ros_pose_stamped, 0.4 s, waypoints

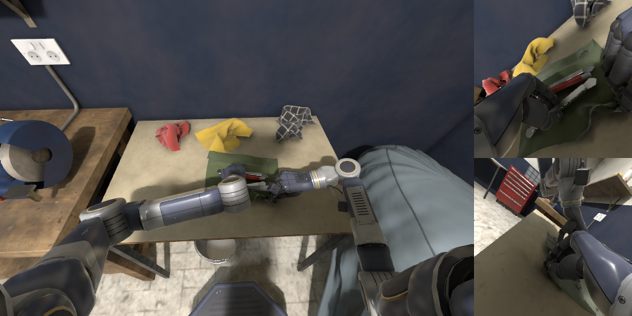R 411 -146 823, 0 53 -85, 2 85 53, 0, tips 16 47 123, 22 58 126, 4 44 124, -13 47 122, -28 49 109. L 464 -31 827, 13 -2 -99, -99 1 -13, 9, tips 15 -31 125, 21 -56 126, 4 -54 125, -13 -52 122, -28 -50 110. Base. Head -3 50. Camera 110 -5 1403, 64 -3 -77, -5 -100 0
right_pose: {position: {x: 0.4106, y: -0.1463, z: 0.8234}, orientation: {x: -0.009, y: -0.962, z: -0.273, w: 0.000}}
right_gripper: {position: 0.0000}
right_thumb: {thumb_x: 0.0157, thumb_y: 0.0466, thumb_z: 0.1232}
right_index: {index_x: 0.0218, index_y: 0.0584, index_z: 0.1261}
right_middle: {middle_x: 0.0044, middle_y: 0.0440, middle_z: 0.1239}
right_ring: {ring_x: -0.0126, ring_y: 0.0471, ring_z: 0.1220}
right_little: {little_x: -0.0280, little_y: 0.0494, little_z: 0.1093}
left_pose: {position: {x: 0.4639, y: -0.0312, z: 0.8270}, orientation: {x: -0.701, y: 0.710, z: -0.055, w: 0.040}}
left_gripper: {position: 0.0090}
left_thumb: {thumb_x: 0.0155, thumb_y: -0.0308, thumb_z: 0.1245}
left_index: {index_x: 0.0206, index_y: -0.0556, index_z: 0.1261}
left_middle: {middle_x: 0.0043, middle_y: -0.0540, middle_z: 0.1254}
left_ring: {ring_x: -0.0126, ring_y: -0.0518, ring_z: 0.1216}
left_little: {little_x: -0.0279, little_y: -0.0504, little_z: 0.1096}
base: {forward: 0.0000, left: 0.0000, turn_left: 0.000}
head: {pan: -0.054, tilt: 0.872}

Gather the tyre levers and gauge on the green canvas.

right_pose: {position: {x: 0.4105, y: -0.1461, z: 0.8235}, orientation: {x: -0.009, y: -0.962, z: -0.273, w: 0.000}}
right_thumb: {thumb_x: 0.0178, thumb_y: 0.0648, thumb_z: 0.1148}
right_index: {index_x: 0.0203, index_y: 0.0449, index_z: 0.1211}
right_middle: {middle_x: 0.0042, middle_y: 0.0408, middle_z: 0.1222}
right_ring: {ring_x: -0.0126, ring_y: 0.0476, ring_z: 0.1219}
right_little: {little_x: -0.0279, little_y: 0.0501, little_z: 0.1093}
left_pose: {position: {x: 0.4798, y: -0.0402, z: 0.8281}, orientation: {x: -0.615, y: 0.781, z: -0.090, w: 0.064}}
left_gripper: {position: 0.0000}
left_thumb: {thumb_x: 0.0164, thumb_y: -0.0476, thumb_z: 0.1195}
left_index: {index_x: 0.0200, index_y: -0.0448, index_z: 0.1221}
left_middle: {middle_x: 0.0045, middle_y: -0.0494, middle_z: 0.1233}
left_ring: {ring_x: -0.0122, ring_y: -0.0510, ring_z: 0.1213}
left_little: {little_x: -0.0278, little_y: -0.0504, little_z: 0.1096}
base: {forward: 0.0002, left: 0.0000, turn_left: 0.000}
